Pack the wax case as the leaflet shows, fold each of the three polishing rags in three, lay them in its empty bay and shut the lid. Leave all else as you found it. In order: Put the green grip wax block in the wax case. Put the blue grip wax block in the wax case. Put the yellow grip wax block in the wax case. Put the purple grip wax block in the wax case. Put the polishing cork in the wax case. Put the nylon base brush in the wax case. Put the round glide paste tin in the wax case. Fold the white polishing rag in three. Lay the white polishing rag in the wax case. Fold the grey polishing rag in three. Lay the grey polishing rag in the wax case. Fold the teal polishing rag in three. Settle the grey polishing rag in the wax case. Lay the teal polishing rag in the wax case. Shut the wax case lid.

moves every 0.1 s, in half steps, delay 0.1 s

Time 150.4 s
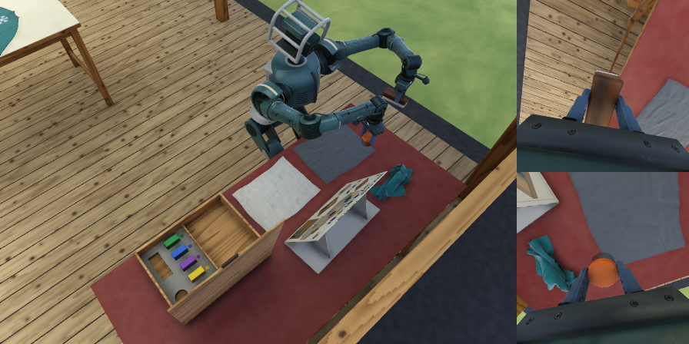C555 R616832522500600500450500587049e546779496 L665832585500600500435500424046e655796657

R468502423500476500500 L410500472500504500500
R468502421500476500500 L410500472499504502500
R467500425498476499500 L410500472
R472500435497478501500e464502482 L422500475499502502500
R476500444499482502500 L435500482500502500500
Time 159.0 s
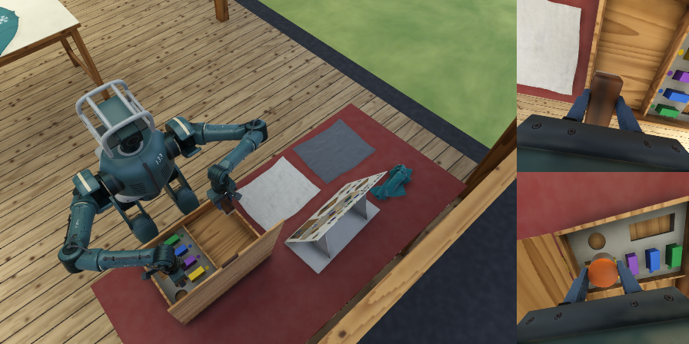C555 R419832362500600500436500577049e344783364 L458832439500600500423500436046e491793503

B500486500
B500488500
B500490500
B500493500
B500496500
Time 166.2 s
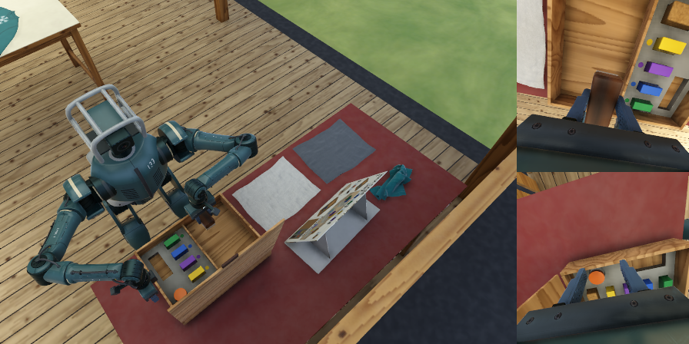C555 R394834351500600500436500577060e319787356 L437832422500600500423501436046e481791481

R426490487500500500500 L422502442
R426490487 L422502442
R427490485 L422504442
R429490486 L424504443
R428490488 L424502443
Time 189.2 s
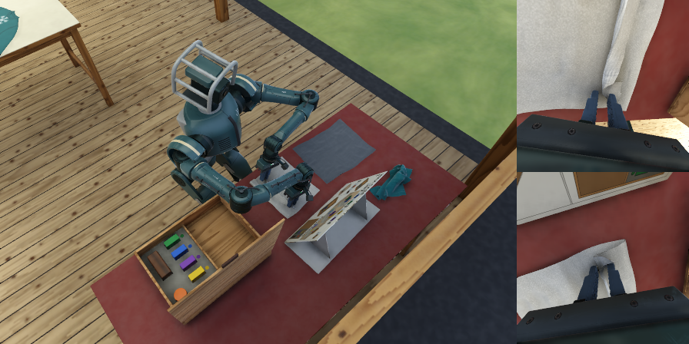C555 R528866458480597484426475438018e476802426 L498867493481597483426474438018e552811563

R499496497511500485500 L498498499513500485500
R501496498512500487503 L499498497511500485505
R501498498512500487500 L498498499511500485500
R500498500513500485500 L500498500512500487500
R498496499511500487500 L500498500512500489500
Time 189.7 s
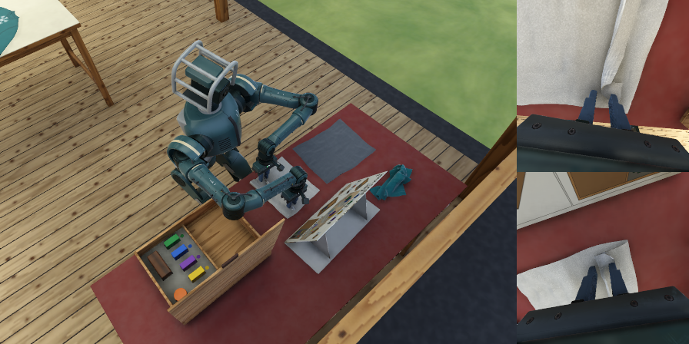C555 R528866458492599494424490436022e470802421 L498867493493599493424490436023e550807555

R498496499507500490500 L500498500509500490500
R500498500506500494500 L500498500507500492500
R500500500506500495500 L500498500504500493500
R500500500503500497500
hold
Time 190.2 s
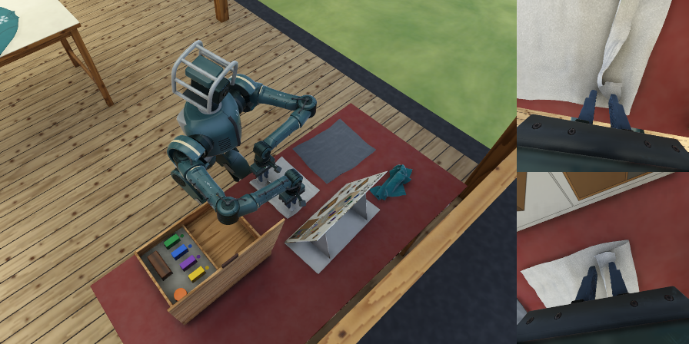C555 R527865458499600501423500436022e465803416 L498866493500600500423500436023e548804548

hold
hold
R501500498500500500505 L503502497500500500504
R503502499500500500511 L504502493500500500511
R504502501 L507502490
R504502501498500499506 L510502488500500500506
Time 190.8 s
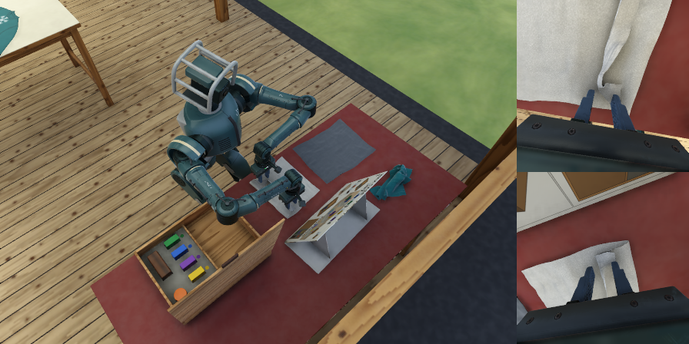C555 R528865457500600501423500436034e465804416 L498867492500600500423500436034e548804548

R504502501 L511502487
R504504499 L510504488
R502510501 L506508494501500503500
R502516501 L503514499
R503514503 L501512503500500500500
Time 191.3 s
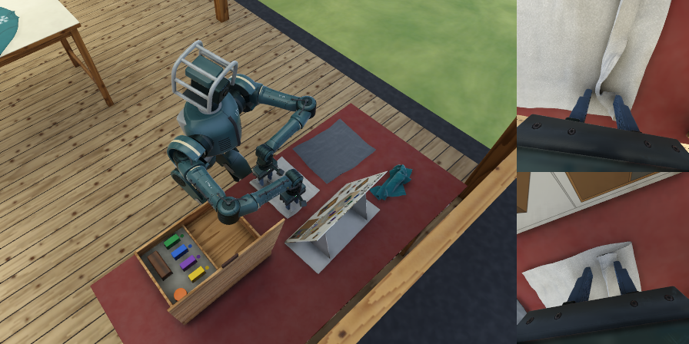C555 R529866458500600500423500436040e466804417 L501868490500600500423500436040e547805547

R506508506 L501508509
R510504509 L502504513
R513502511 L503502516
R515500511 L505500518
R515500511 L505500518
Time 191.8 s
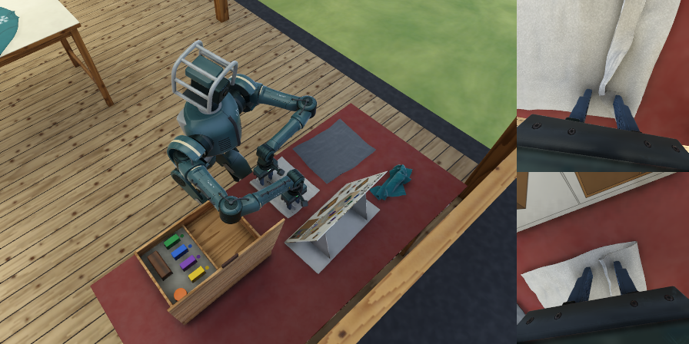C555 R531868460500600500423500436040e469805419 L501870493500600500423500436040e549806550

R513500512 L505500518
R513500511 L505500518
R513500511 L503500516
R515500511 L503500516
R515500511 L505500518
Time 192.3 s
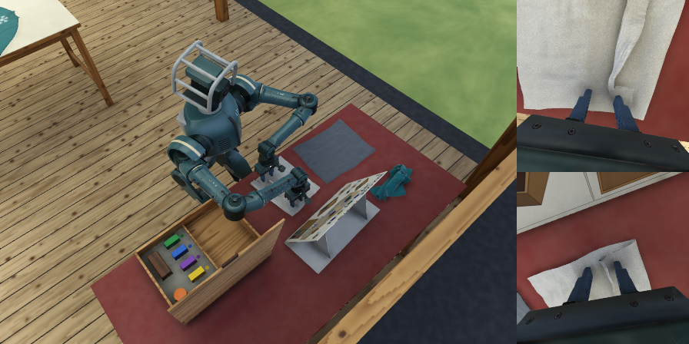C555 R534868462500600500423500436040e471806422 L502870497500600500423500436040e550806554

R513500511 L505500518
R513500511 L505500518
R513500511 L503500516e505494516
R515500511 L503500518e505492516
R513500511 L503500518
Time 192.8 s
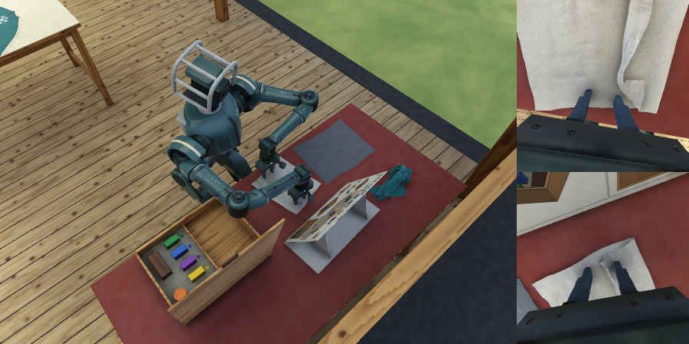C555 R538868465500600500423500436040e475806425 L503870501500600500423500436040e551805558

R513500511 L505500518
R513500511 L505500518
R513498511 L503498516
R512496510 L502494513
R508490507 L503490511
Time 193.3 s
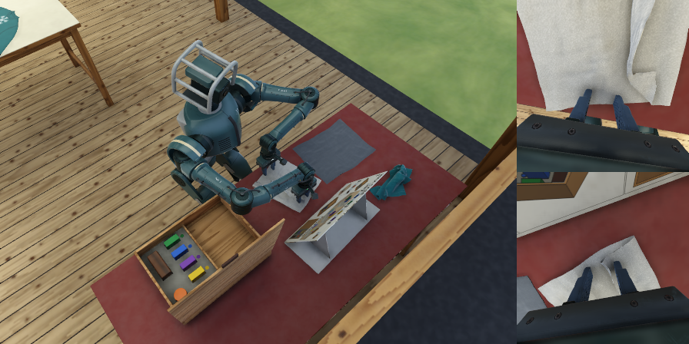C555 R542868468500600500423500436040e478806428 L504869506500600500423500436040e552804563

R505484504 L502486507
R505484504 L503486505
R503488503 L501488504
R503490503 L501492504
L499494502
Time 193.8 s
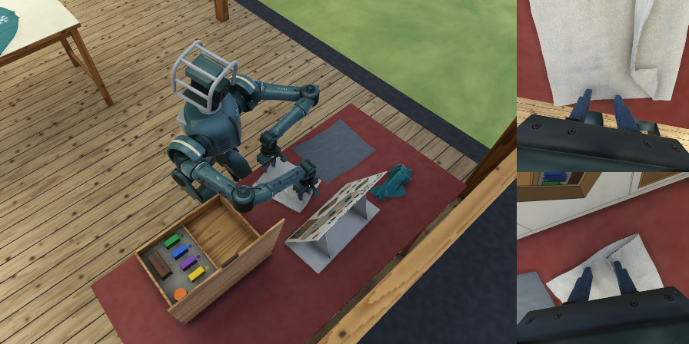C555 R543865469500600500423500436040e479805430 L505866508500600500423500436040e552803565

hold
R500500500
L500500500
hold
R502500501500500500497 L501500503500500500496
R508498509500496500500e508494509 L504498508500496500500
R513498519500492500491e514492521 L508498513500492500492
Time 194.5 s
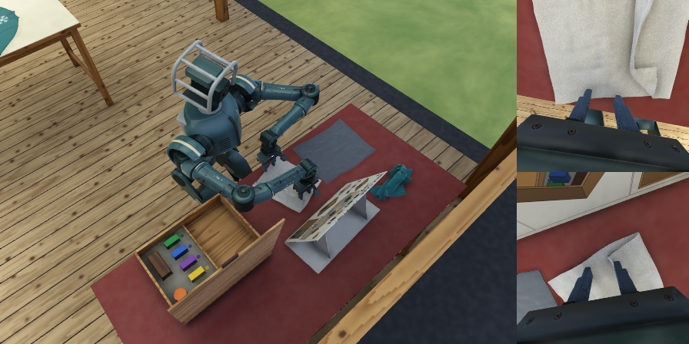C555 R544864470500600500423500436038e479805430 L505866508500600500423500436038e552802565

R521496532500488500500 L514496521500488500500
R529496541500484500493 L518496529500486500493
R532494544500482500500 L521494532500484500500
R532496546500482500493 L521494532500482500493
R532496546500484500500 L521494532500482500500
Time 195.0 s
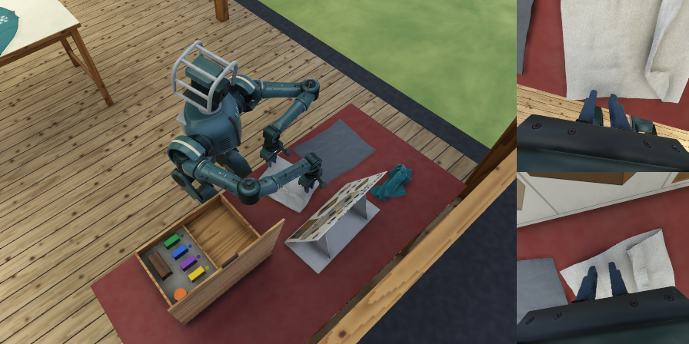C555 R550863478500600500431500427022e485804439 L509865514500600500431500428023e553802574

R530500545500484500500 L520498531500484500500
R527508542500490500500 L520508531500490500500
R525516541500496500500 L520516531
R522520538 L516520528
R515520532 L513520525
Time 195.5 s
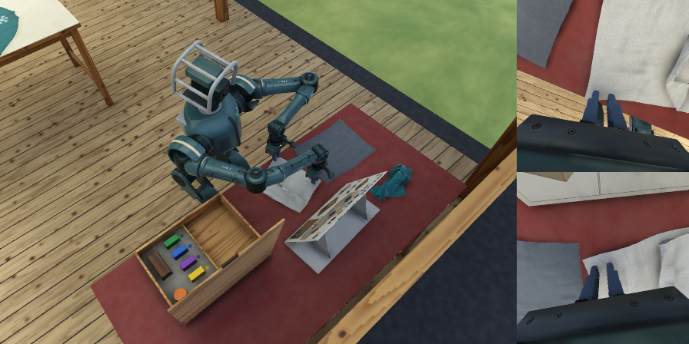C555 R557864489499600500439500420015e492806453 L514865523500600500440500420016e553803586

R510514522 L509516518e497502524
R508510515 L507510511
L505504506
R501502503
hold
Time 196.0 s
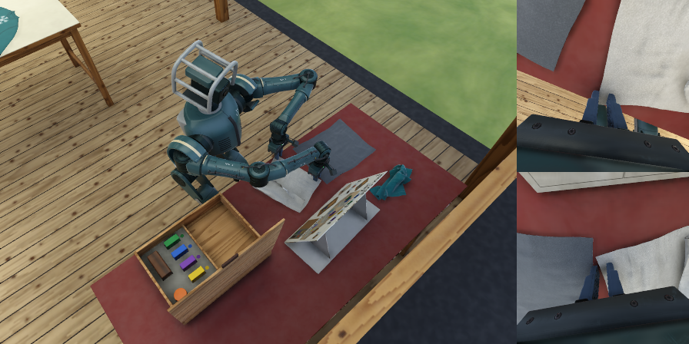C555 R560868495500600500439500420015e494808460 L516869527500600500439500420016e552804592

hold
R499502497 L498502499
R496508492 L497508497
R494512492 L497510497
R497510497 L499508497
R498508499 L500506500
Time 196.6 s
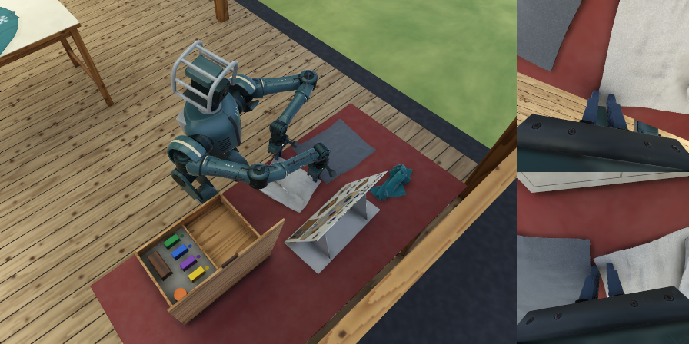C555 R559869494500600500440500420015e493809458 L516870526500600500439500421016e552805591

L500506500
hold
L500506500
hold
hold
L502504501
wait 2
R498508499501500503496 L500504500500498500495
hold
R499506497500500500496 L499506497500500500494
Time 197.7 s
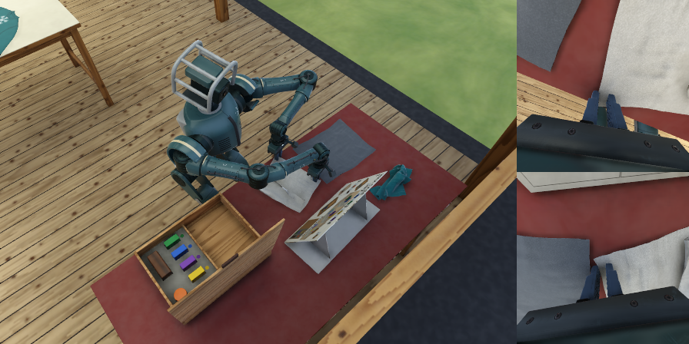C555 R559869494500600500440500420011e493809458 L516870526500600500440500420011e552805591

L499506497500500500497
R499508497500500500497 L499504497502500501497
R497508497
L498506499500500500497
R498506499
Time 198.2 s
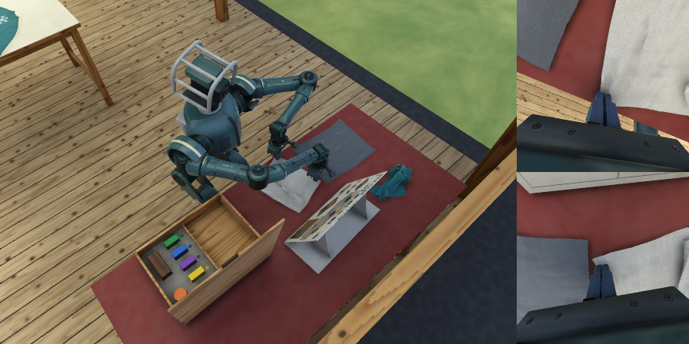C555 R559869493500600500440500420000e493809457 L516870526500600500440500420000e552805590

R497506497 L499504497
hold
R499508497
L500506500
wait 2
R500504500 L500502500
R500502500 L500500500
R500498500499500502500 L500498500
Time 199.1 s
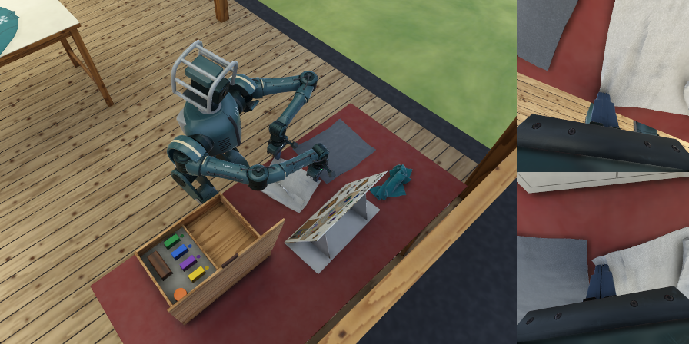C555 R559869493500600500440500420000e493809457 L515870526500600500440500420000e552805590

R498496499499500502514 L500496500502500501514
R499496497 L499496497
R497498495502500501524 L497498495500500500529
R497500495 L498498493
R497502495500500500500 L498500493
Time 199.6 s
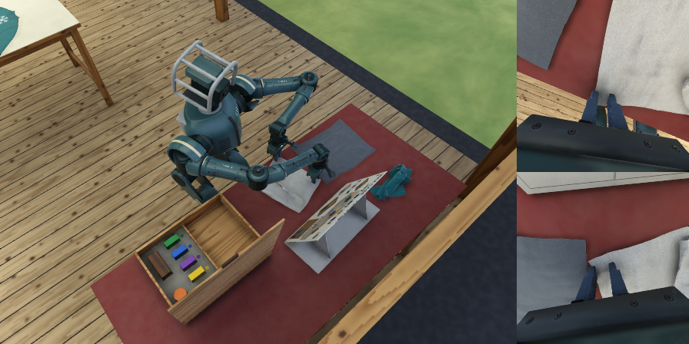C555 R558868492499600500440500420029e493809456 L515870525500600500440500420027e553805588

R497500497
R498500499
hold
L500500500
hold
R496504501 L499502496
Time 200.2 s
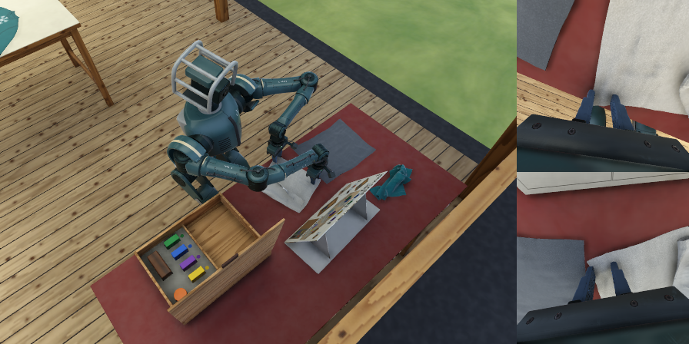C555 R558868492499600500440500420029e492809455 L515870524500600500440500420029e553805588

R491508503 L500506492
R491510501 L500508492
R496508501 L501506498
R498510499 L500506500
hold
R500508500
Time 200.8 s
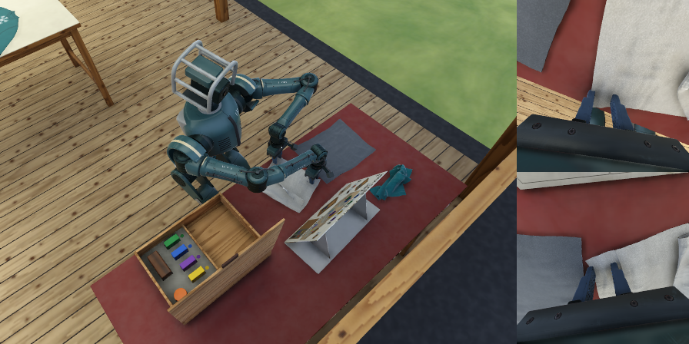C555 R556869492500600500440500420029e492809454 L515871523500600500440500420029e553805586

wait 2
R499508497500500500495 L500506500499500502495
hold
R497508497499500502492 L499504497500500500492
R497508495 L497504497
R497506495499500502495 L497506497500500500494
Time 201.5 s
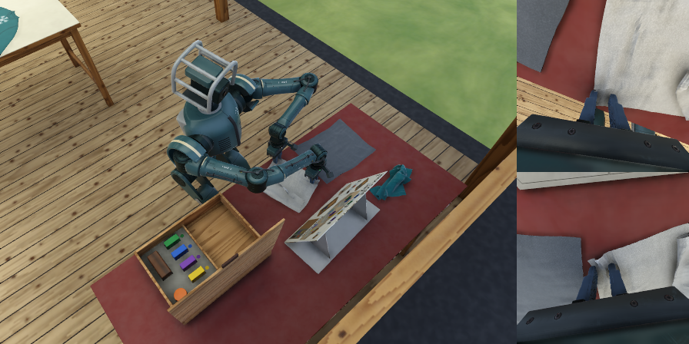C555 R556869492500600500440500420020e492809454 L515870523500600500440500420021e553805586

R497508495
R497508495500500500496 L499504497502500501496
L497504497
R497508495500500500497 L497506497499500502497
R498508493 L497506497
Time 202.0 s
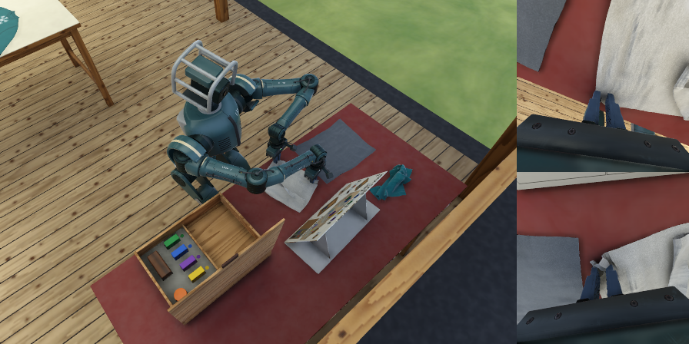C555 R556869492500600500440500420012e491809453 L514870522500600501440501420012e553805584

R498508493499500502497 L499504497500500500497
R498506493 L497504497
R497508495499500502497 L499506497502500501497
R497508495 L499506497
R497508495
